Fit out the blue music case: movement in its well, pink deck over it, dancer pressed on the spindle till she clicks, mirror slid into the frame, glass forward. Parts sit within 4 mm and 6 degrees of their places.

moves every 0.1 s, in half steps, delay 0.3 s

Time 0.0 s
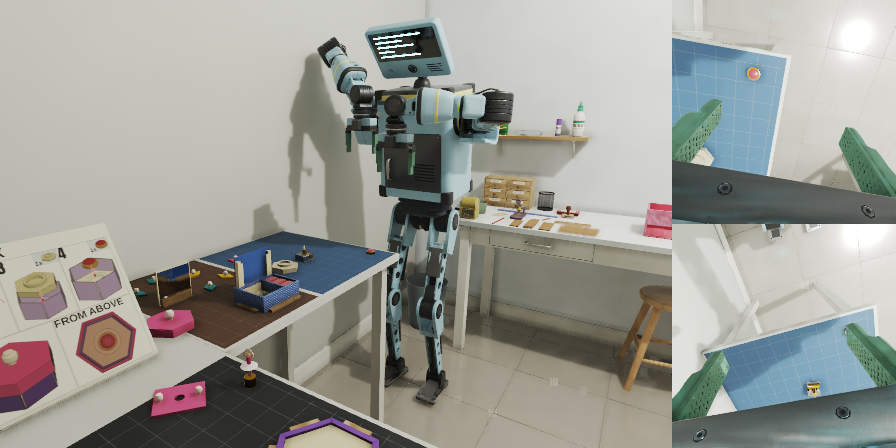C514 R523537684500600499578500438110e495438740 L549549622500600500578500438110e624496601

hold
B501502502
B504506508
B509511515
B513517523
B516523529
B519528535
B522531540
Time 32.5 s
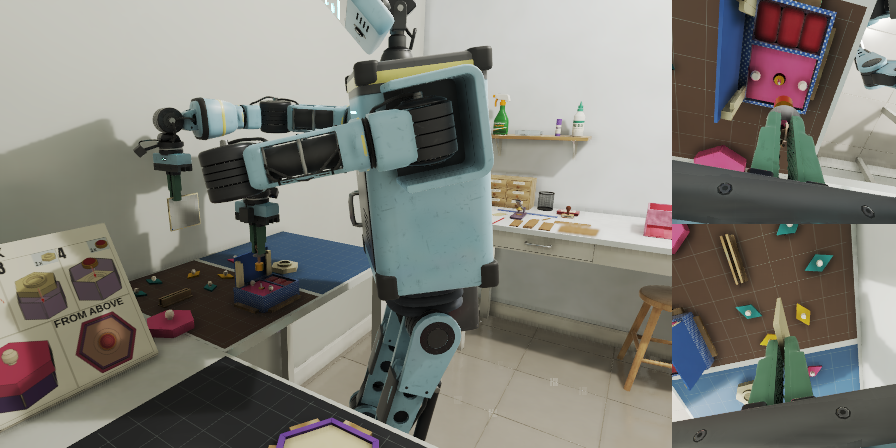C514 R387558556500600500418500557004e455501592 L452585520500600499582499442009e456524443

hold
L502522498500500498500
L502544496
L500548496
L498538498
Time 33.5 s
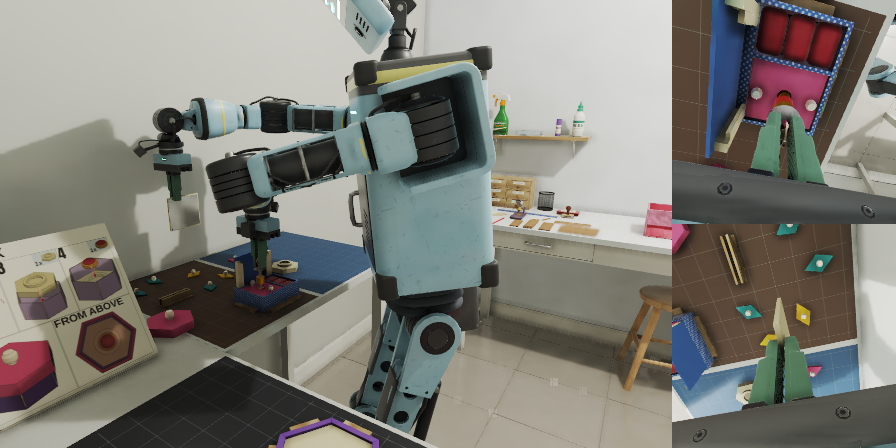C514 R387558556500600500418500557004e455501592 L451596522500600499582499443009e458529446

hold
hold
L500504500
L500508500
L500510500
L500510500
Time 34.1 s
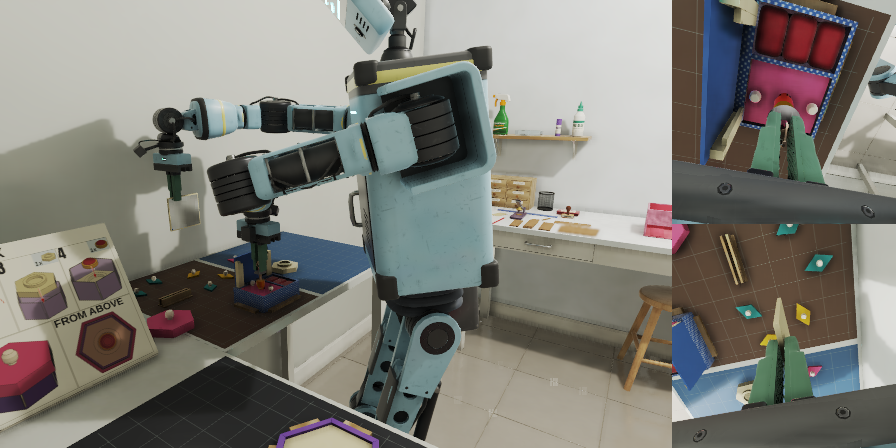C514 R387558556500600500418500557004e455501592 L451598522500600499582499443009e458530446

L500514500
L500514500
hold
hold
hold
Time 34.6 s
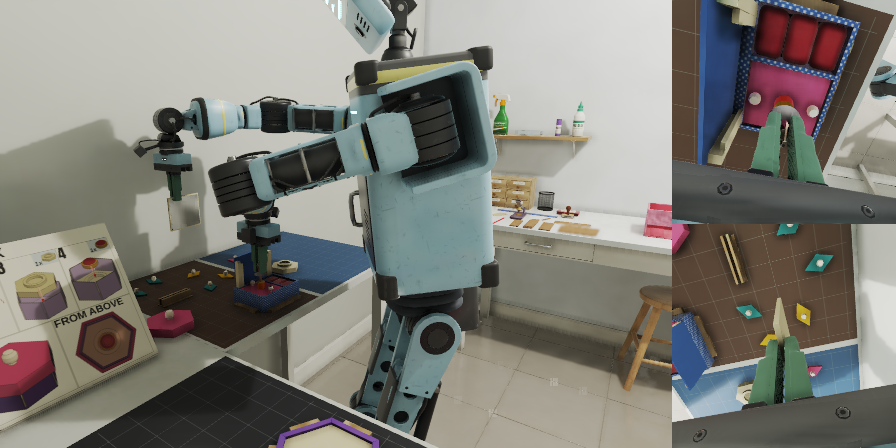C514 R387558555500600500418500557004e455501592 L451599522500600499582500443009e458531447

hold
L500504498
L500496498
L500494500
hold
hold
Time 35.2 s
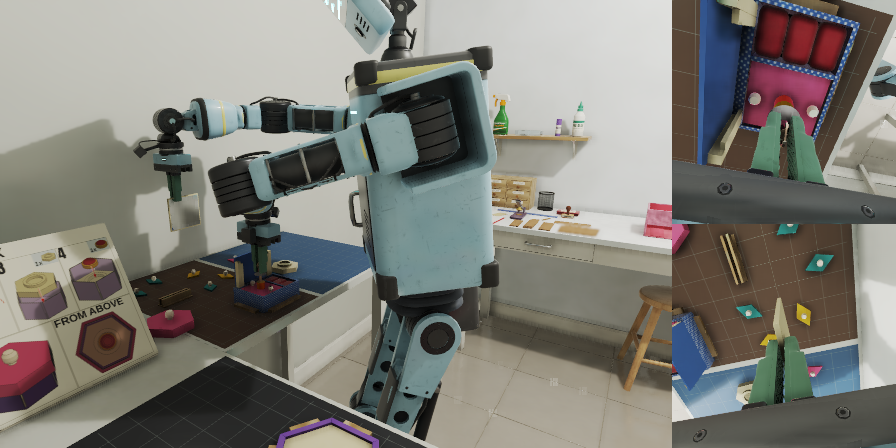C514 R387558555500600500418500557004e455501592 L451599522500600499582499443009e458531446

hold
hold
L500504500
L500506500
hold
L500502500
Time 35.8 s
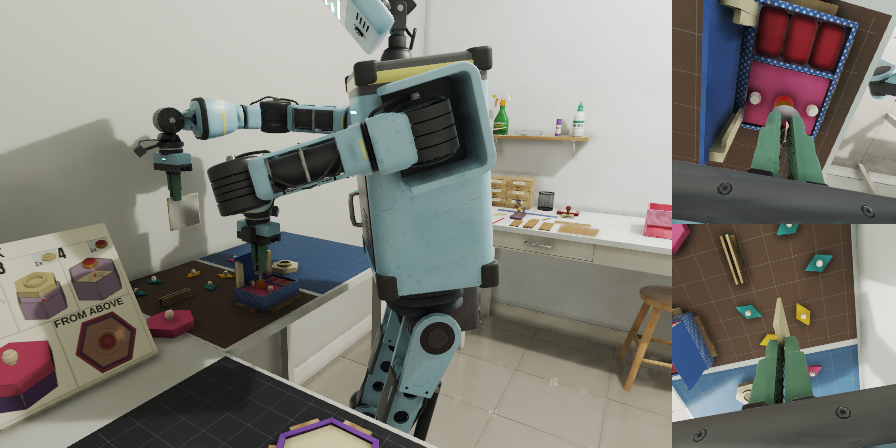C514 R387558556500600500418500557004e455501592 L451598522500600499582499443009e458530446

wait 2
L500502500500498500529
L500500500
hold
R500500500
hold
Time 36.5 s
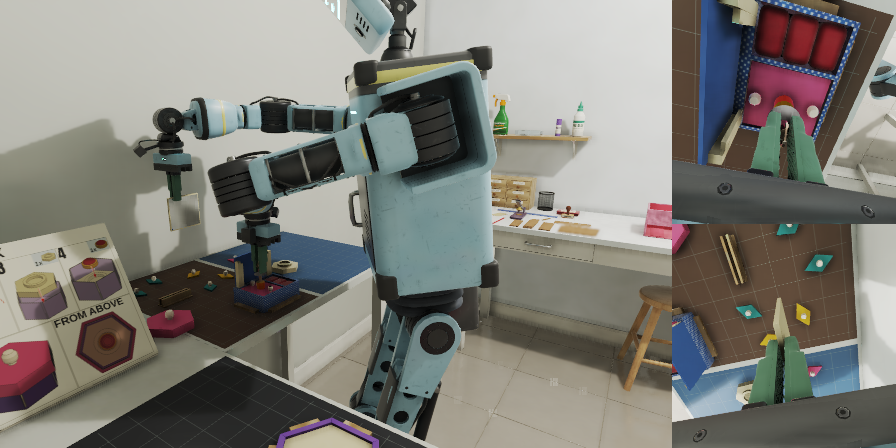C514 R387558556500600500418500557004e455501592 L451599522500600499583499444009e458531446

hold
R512500495 L500498500
R531500487 L500496500
R554500478 L502482500
R576502468 L502462500
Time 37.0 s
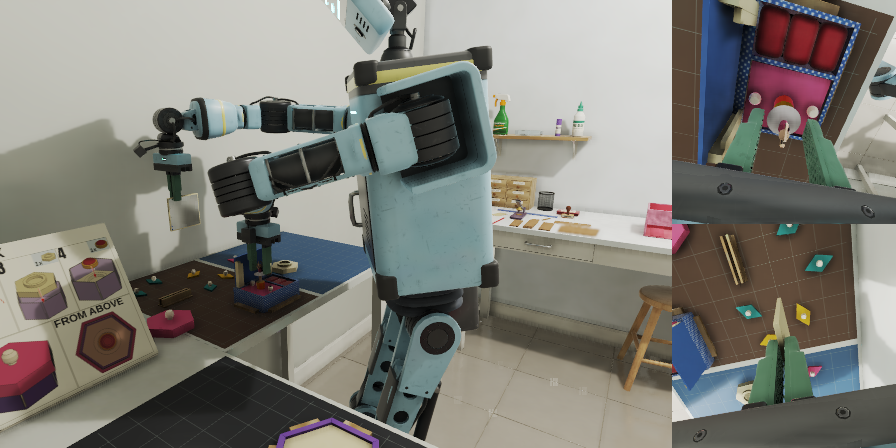C514 R387558555500600500418500557004e455501592 L451599522500600499583499444038e458531446

R591502461e521488540 L501448488
R603502456 L501442464
R607502455 L503450434
R607504453 L505466407
R603506456 L505482391
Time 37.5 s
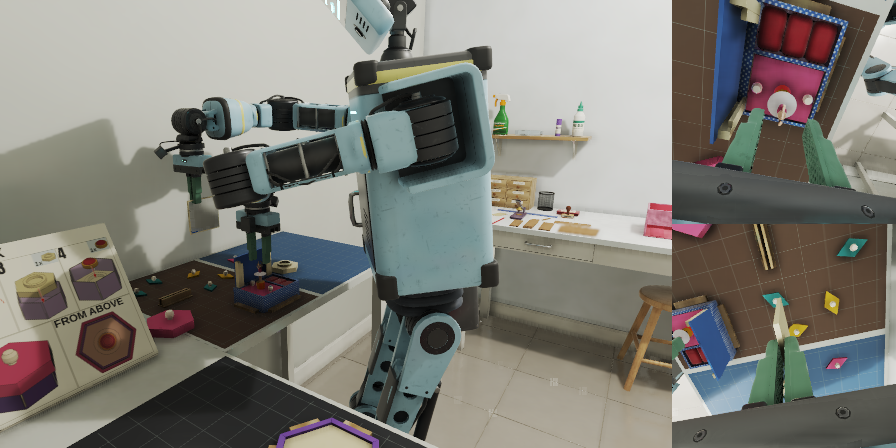C514 R406559547499600500418499557004e459500601 L452590520500600499583500444038e457527445

R593508458 L507486387
R579512465 L507488389
R568516470e495500492 L505490387
R550522478e495502492 L505492393
R531524485 L506492403500500498500
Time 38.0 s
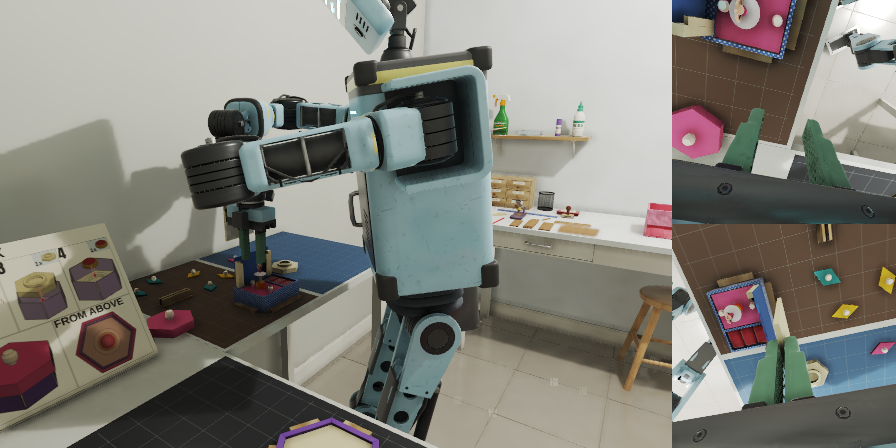C514 R433560535499600500418500557004e462499606 L453582493500600500583500444038e456521420

R517520493 L505494415
L502496430500500500500
L501496444
L503496458
L502498474
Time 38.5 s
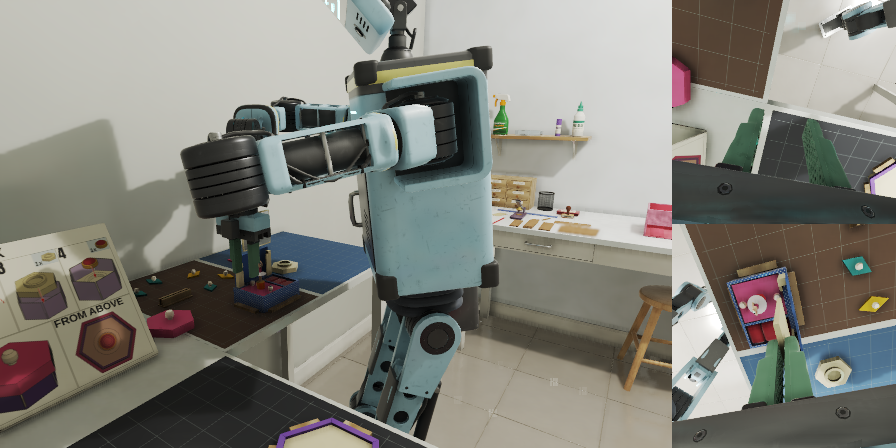C514 R443566531500600500418500557004e461501605 L454580467500600500583500444038e466518393

hold
L500500498
hold
hold
R490512497
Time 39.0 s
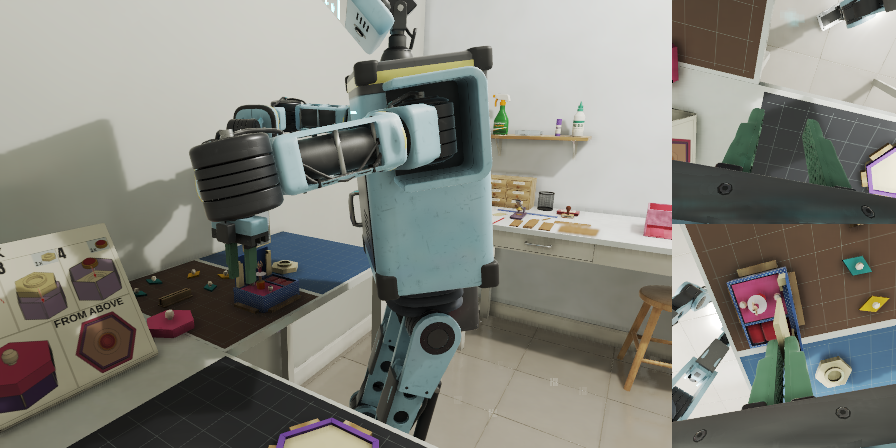C514 R443566531500600500418500557004e461501605 L454580459500600500583500444038e472517384

R479522494502500502500
R484526497
R494524498
R498524500
R500524502
R500532502
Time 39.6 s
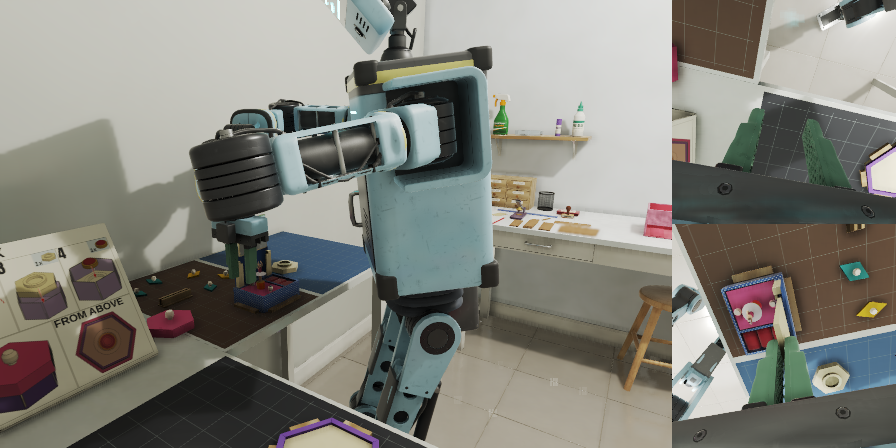C514 R440569530499600501418499557004e460503603 L454580459500600500583500444038e472517384

R500542500
R500550498
R500550500498500500500
R500544500
R498534502
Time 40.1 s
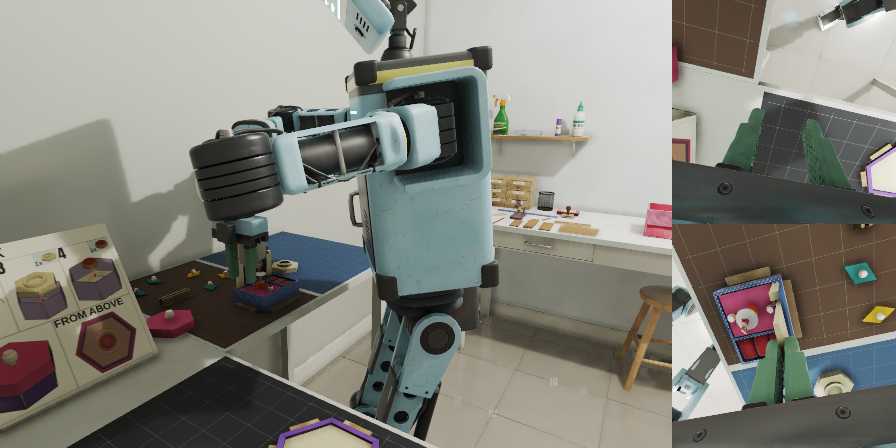C514 R440578530499600501418499557004e460507603 L454580459500600500583500444038e472517384

R500524500
R500516500
R500508500
hold
hold
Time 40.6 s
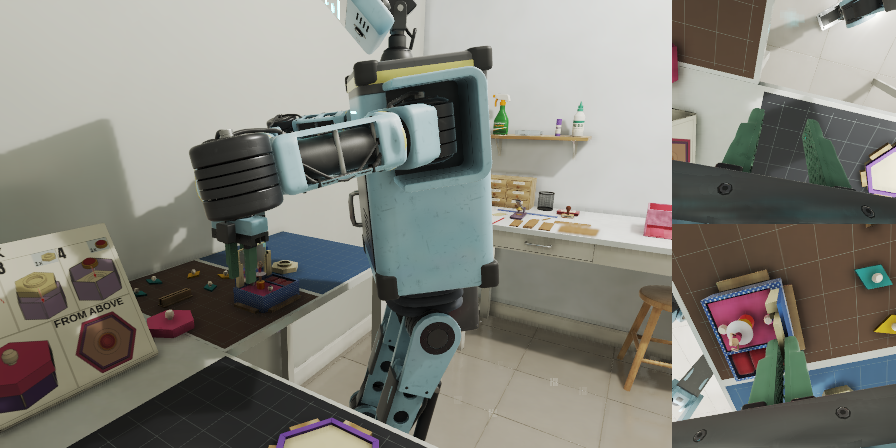C514 R440589530499600500418499557004e460513602 L454580459500600500583500444038e472517384

R500504500500500500534
R500502500
R500498500
R500490500e498486498
R502474500
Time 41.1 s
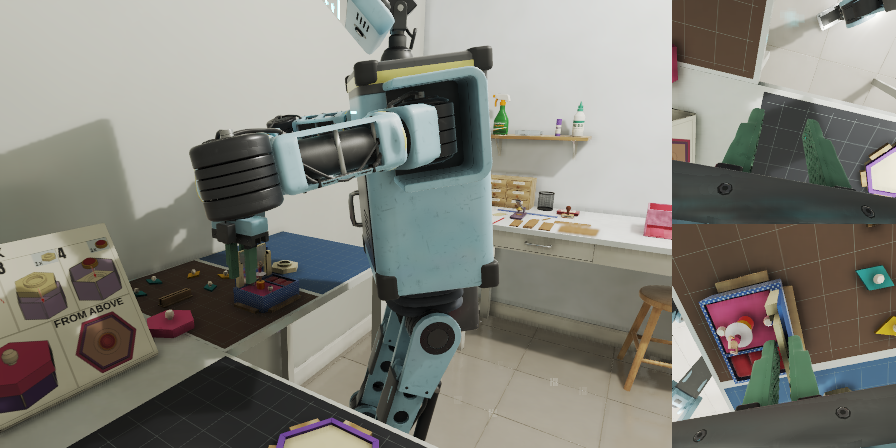C514 R439590530499600500418499557018e460514602 L454580459500600500583500444038e472517384

R504456500
R511444493
R521440486
R530450479
R534464477
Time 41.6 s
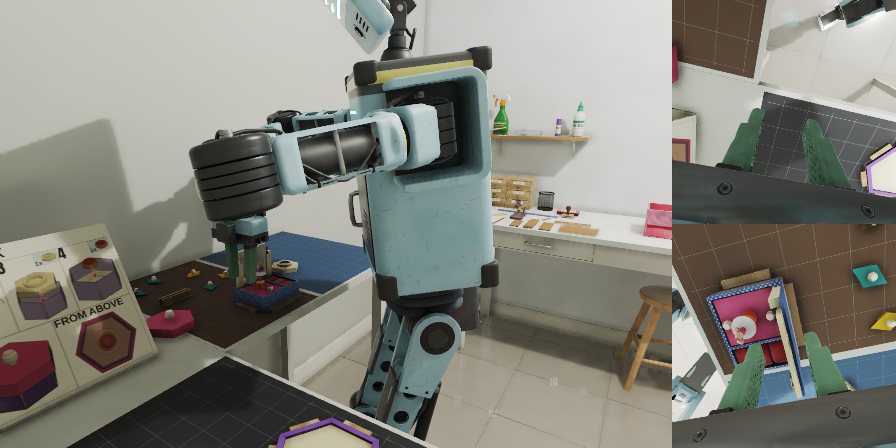C514 R440583530499600500418499557038e460510602 L454580459500600500583500444038e472517384

R530476479
R523482484
R513492491
hold
R500500500
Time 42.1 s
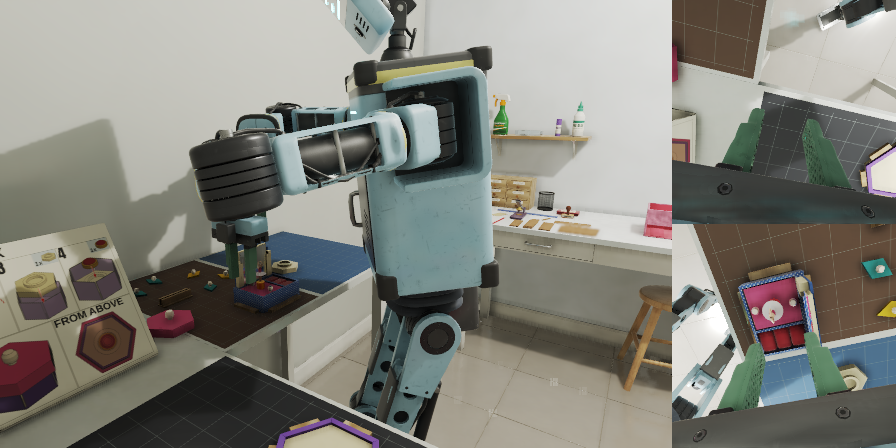C514 R448572525499600500418499557038e459505600 L454580459500600500583500444038e472517384

hold
hold
hold
hold
hold
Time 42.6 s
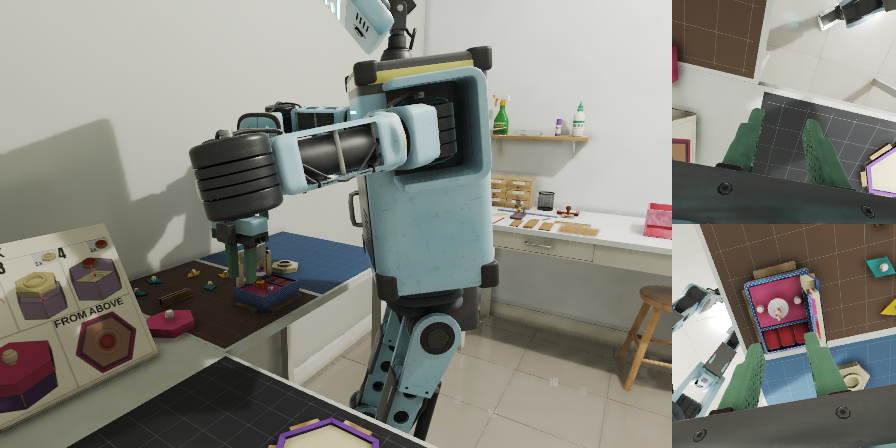C514 R449571524499600500418499557038e458504599 L454580459500600500583500444038e472517384

hold
hold
hold
hold
hold
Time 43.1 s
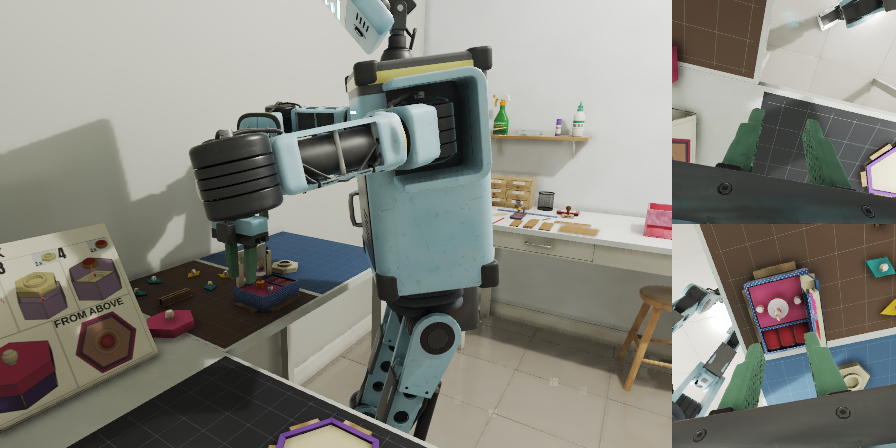C514 R449571524499600500418499557038e458504599 L454580459500600500583500444038e472517384

done
